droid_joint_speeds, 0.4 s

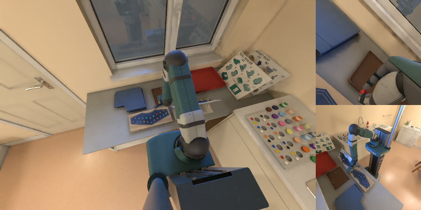R joints -4 55 125 -37 0, 507 44 82, 0 0 -100, 100 7 0, 2, tips 15 35 124, 16 59 126, 6 44 69. Torso joints 778. Base. Camera 6 161 933, 50 -9 -86, -19 -98 0

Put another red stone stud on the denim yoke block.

[-0.39, 0.00, 0.43, -0.42, -0.01, 1.00, 0.000, 0.000, 0.000, 0.000, 0.000, 0.000, 0.000, 0.000, 0.000, 0.000, 0.000, 0.000, 0.000]
